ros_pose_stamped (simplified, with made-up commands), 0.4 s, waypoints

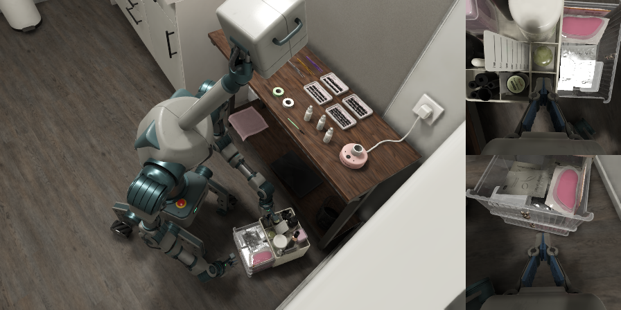R 406 -120 123, 37 61 -70, 86 -51 1, 0. L 479 113 192, 26 -26 -93, -71 -71 0, 0. Base. Camera 535 -558 1772, -20 51 -84, 91 41 3
right_pose: {position: {x: 0.4059, y: -0.1197, z: 0.1233}, orientation: {x: -0.800, y: -0.460, z: -0.338, w: 0.188}}
right_gripper: {position: 0.0000}
left_pose: {position: {x: 0.4793, y: 0.1131, z: 0.1915}, orientation: {x: 0.908, y: -0.376, z: 0.172, w: 0.071}}
left_gripper: {position: 0.0000}
base: {forward: 0.0000, left: 0.0000, turn_left: 0.000}

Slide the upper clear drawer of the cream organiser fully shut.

left_pose: {position: {x: 0.4799, y: 0.1132, z: 0.1840}, orientation: {x: 0.908, y: -0.376, z: 0.172, w: 0.071}}
